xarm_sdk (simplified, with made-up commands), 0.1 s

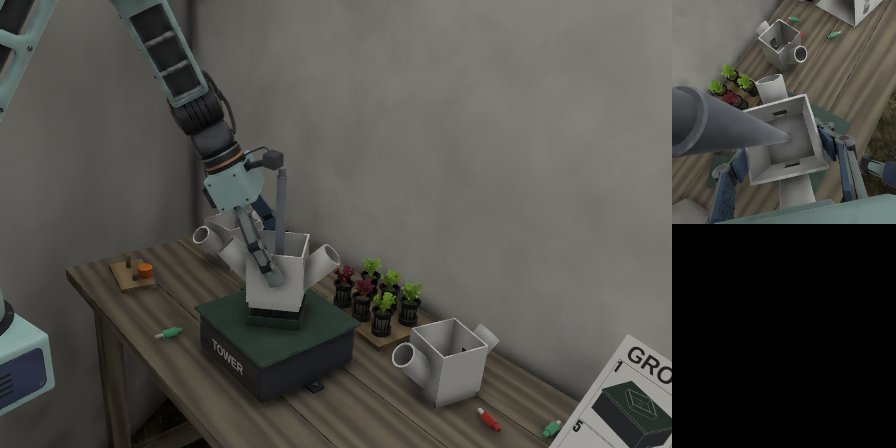R 478 -143 190, 26 -39 -88, -85 -52 -2, 89. Base. Camera -216 -713 653, 76 51 -40, 58 -81 7
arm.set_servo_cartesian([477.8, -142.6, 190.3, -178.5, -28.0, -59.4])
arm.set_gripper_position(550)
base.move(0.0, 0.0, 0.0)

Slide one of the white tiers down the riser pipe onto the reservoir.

arm.set_servo_cartesian([477.8, -142.6, 179.3, -178.5, -28.0, -59.9])
arm.set_gripper_position(503)
base.move(0.1, -0.2, 0.0)
